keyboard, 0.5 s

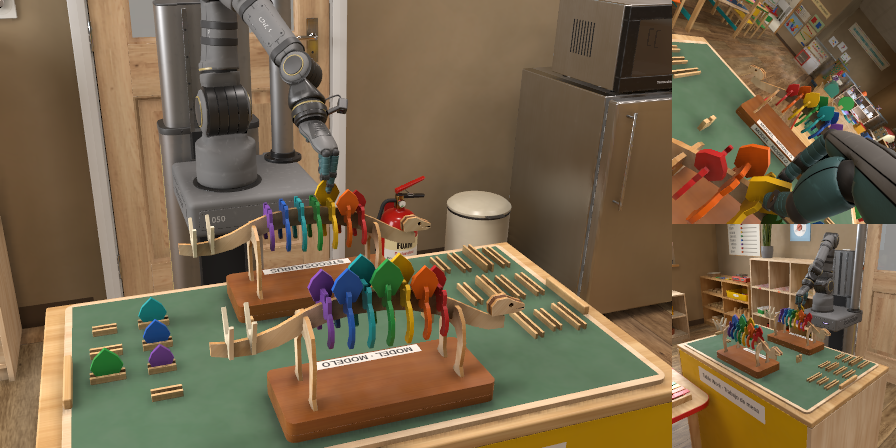R -15 438 1211, 1 100 -8, 31 -8 -95, 0, tips 13 33 105, 14 47 105, 6 37 56. Base. Camera 653, 0 39 92, 100 0 0

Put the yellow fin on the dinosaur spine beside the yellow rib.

> f1 w2 k1
